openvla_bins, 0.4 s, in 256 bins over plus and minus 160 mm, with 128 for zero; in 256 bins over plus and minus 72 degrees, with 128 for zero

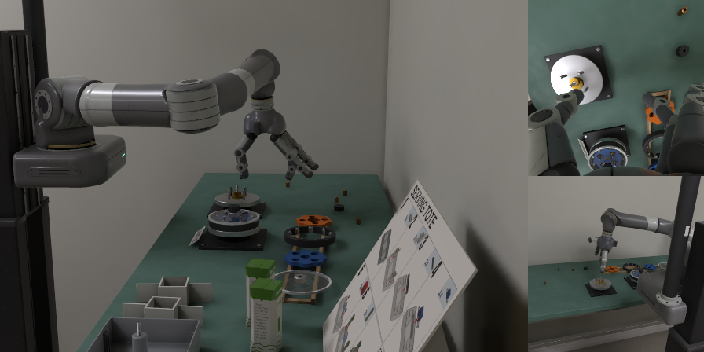R 11 -11 1877, 8 95 32, 95 2 -31, 103, tips 0 -69 176, 30 121 161, 0 58 178, -30 121 161. Base. Camera 519, 0 -98 -22

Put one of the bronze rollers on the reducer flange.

168 135 113 141 155 127 120 128 136 128 128 128 128 128 116 128 128 128 128 128 128 128
